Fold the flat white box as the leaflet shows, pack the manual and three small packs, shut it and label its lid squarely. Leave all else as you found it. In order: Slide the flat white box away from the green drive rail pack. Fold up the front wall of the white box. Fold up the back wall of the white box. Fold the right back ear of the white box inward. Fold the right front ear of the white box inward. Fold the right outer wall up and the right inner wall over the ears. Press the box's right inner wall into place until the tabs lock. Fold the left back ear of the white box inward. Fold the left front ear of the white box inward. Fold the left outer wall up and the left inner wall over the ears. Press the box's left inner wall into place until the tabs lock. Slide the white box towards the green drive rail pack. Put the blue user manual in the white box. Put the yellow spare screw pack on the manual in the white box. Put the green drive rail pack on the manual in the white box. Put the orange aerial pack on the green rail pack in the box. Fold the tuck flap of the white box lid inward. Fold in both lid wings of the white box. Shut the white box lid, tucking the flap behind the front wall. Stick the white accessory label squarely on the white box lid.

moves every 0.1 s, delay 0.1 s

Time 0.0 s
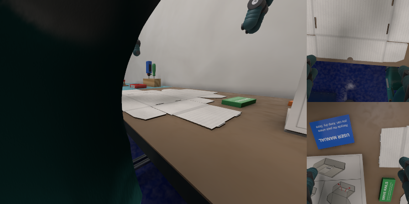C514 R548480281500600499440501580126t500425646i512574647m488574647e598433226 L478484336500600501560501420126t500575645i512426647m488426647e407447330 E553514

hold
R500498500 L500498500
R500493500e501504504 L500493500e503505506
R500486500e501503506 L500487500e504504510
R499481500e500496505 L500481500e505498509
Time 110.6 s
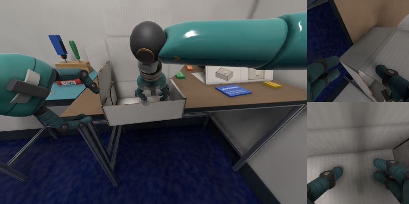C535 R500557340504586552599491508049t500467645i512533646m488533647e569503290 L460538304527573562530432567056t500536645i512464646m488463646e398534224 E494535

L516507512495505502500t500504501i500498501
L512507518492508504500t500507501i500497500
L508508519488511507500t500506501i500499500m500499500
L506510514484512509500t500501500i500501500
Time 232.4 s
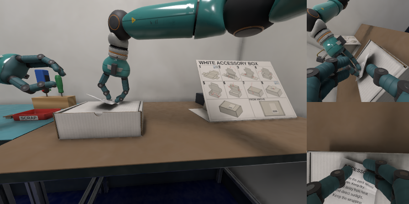C512 R461517350473593525596524515016t500483645i512516646m488516646e545468306 L428499328597524507482586451026t500522646i512479647m488479647e369452258 E500512

L517507498514500518500
L517507499512500515500
L518510500508500510500
L518512502504500505500
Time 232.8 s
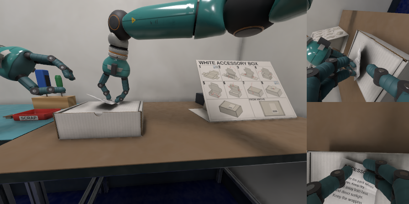C512 R461517350473593525596524515016t500483645i512516646m488516646e545468306 L437503327587546515460586470026t500522646i512479647m488479647e367449251 E500512

L517512503
L514510504
L508506503
L503503501
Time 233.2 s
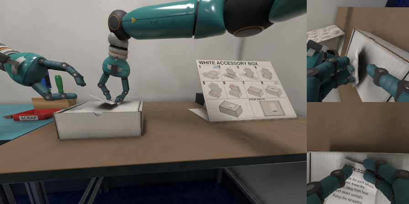C512 R461517350473593525596524515016t500483645i512516646m488516646e545468306 L442507328587547515458586471026t500522646i512479647m488479647e368449254 E500512

hold
hold
hold
hold
L506503503501498501500
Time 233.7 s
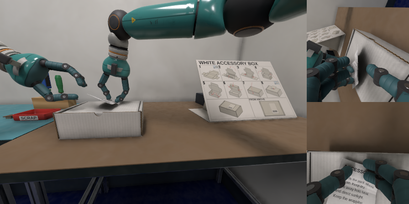C512 R461517350473593525596524515017t500483645i512516646m488516646e545468306 L443507327587547516459586471026t500522646i512479647m488479647e369449254 E500512

L512506504502495502500
L515507504502495503500
L514507504502495502500
L512507505501497501500
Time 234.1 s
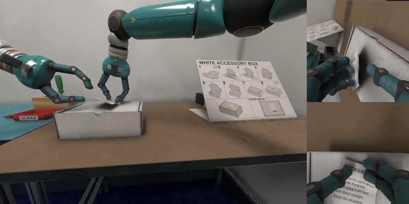C512 R461517350473593525596524515017t500483645i512516646m488516646e545468306 L448509329584549523458586471026t500522646i512479647m488479647e369449255 E500512

Rm500531505 L511508505e505497510
L511508504500499501500
L511507504
L510507504
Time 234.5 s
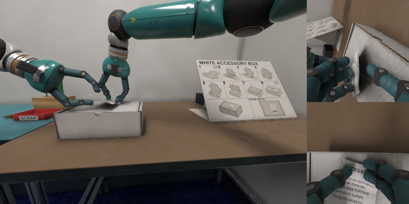C512 R461517350473593525596524515017t500483645i512516646m488516646e545468306 L453512330583550525457586470026t500522646i512479647m488479647e370448258 E500512

L509506504
L505504503
Rm500530505
hold
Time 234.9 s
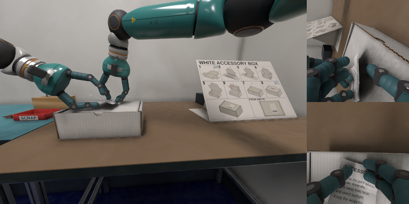C512 R461517350473593525596524515017t500483645i512516646m488516646e545468306 L456514331583550525457586470026t500522646i512479647m488479647e372449262 E500512

Lt500495500i500506500m500505500
Lt500494500
Li500506500m500506500
Lt500494500i500507500m500506500
Lt500494500i500507500m500506500
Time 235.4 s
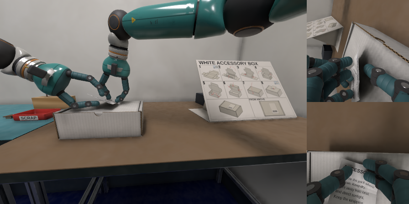C512 R461517350473593525596524515017t500483645i512516646m488516646e545468306 L456514331583550525457586470015t500517646i512485647m488484647e372449262 E500512

Lt500494500i500507500m500506500
Lt500494500i500507499m500506500
Lt500494500i500506499m500506500
Rm500529505 Lt500495500m500506500
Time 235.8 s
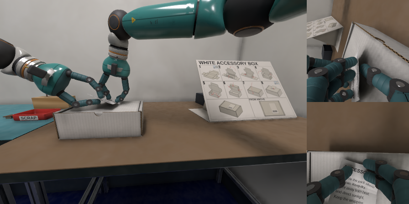C512 R461517350473593525596524515017t500483645i512516646m488516646e545468306 L456514331583550525457586470001t500510646i512493647m488491647e372449262 E500512

Lt500496498i500504498m500503498
Lt500492496i500507497m500506497
Lt500488493i500511495m500509495
hold
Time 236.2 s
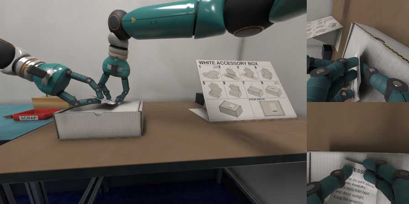C512 R461517350473593525596524515017t500483645i512516646m488516646e545468306 L456514331583550525457586470000t500508646i512494647m488493647e372449262 E500512

Lt500488494m500509496
hold
hold
hold
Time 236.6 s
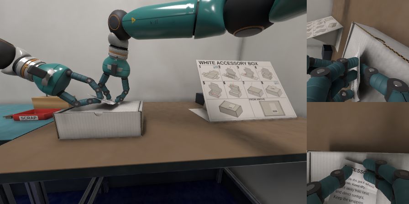C512 R461517350473593525596524515017t500483645i512516646m488516646e545468306 L456514331583550525457586470000t500507645i512495646m488494646e372449262 E500512

hold
hold
hold
Rm500528505
